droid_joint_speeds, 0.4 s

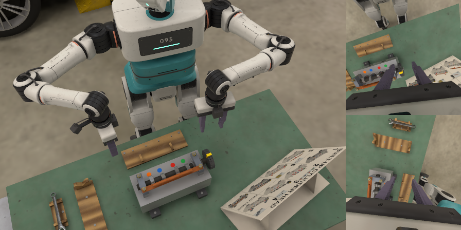R joints 93 59 -75 109 -83 105 131, 424 -284 253, 1 0 -100, -98 -18 -1, 60. L joints 98 26 -82 96 -82 101 -110, 449 86 256, 1 0 -100, 3 100 0, 60. Torso joints 389. Base. Camera 1039 -197 1342, -52 12 -84, 26 96 -2

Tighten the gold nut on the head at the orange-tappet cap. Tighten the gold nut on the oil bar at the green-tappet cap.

[0.00, 0.00, 0.00, 0.00, 0.00, 0.00, 0.00, 0.53, 0.00, 0.00, 0.00, -0.01, -0.01, 0.00, -0.01, 0.53, 0.000, 0.000, 0.000, 0.000]
